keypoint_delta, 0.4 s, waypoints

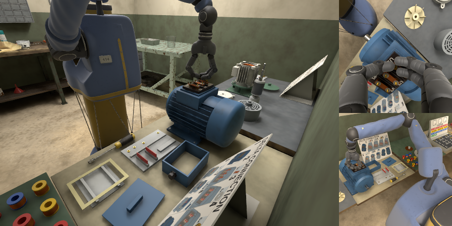R 157 268 802, -1 100 0, 100 1 -7, 1, tips 0 -14 159, 15 7 158, -15 13 161. Camera 534, 1 51 86, 100 -2 0

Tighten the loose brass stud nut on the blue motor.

R495498499497500480502500518t500497499i500507501m500503499
